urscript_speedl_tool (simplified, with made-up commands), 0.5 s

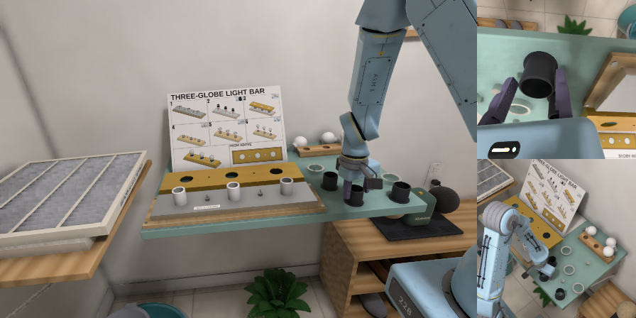R 277 398 572, 0 100 0, -93 0 -37, 58. Camera 432, -3 43 90, 100 6 0

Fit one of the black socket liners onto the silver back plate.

speedl(in_tool([0.000, -0.006, 0.006, 0.00, 0.00, 0.00]), a=5)
rq_move(89)
